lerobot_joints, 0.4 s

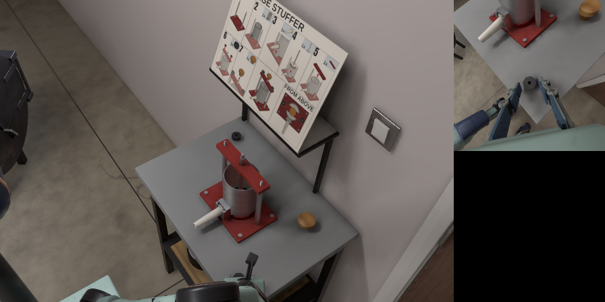R joints 58 38 39 138 56 14 -141, 398 19 41, 28 49 -83, 87 -50 -1, 44. Torso joints 325. Base. Camera 62 -400 1224, 37 53 -76, 83 -56 1
{"j1.pos": 57.6, "j2.pos": 38.4, "j3.pos": 38.6, "j4.pos": 138.2, "j5.pos": 56.0, "j6.pos": 13.6, "j7.pos": -140.9, "grip.pos": 32, "t1.pos": 324.9, "forward.pos": 0.0, "left.pos": 0.0, "turn_left.pos": 0.0}

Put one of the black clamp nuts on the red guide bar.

{"j1.pos": 58.0, "j2.pos": 42.6, "j3.pos": 40.7, "j4.pos": 137.7, "j5.pos": 57.1, "j6.pos": 9.3, "j7.pos": -142.7, "grip.pos": 32, "t1.pos": 325.0, "forward.pos": 0.0, "left.pos": -0.1, "turn_left.pos": 0.0}
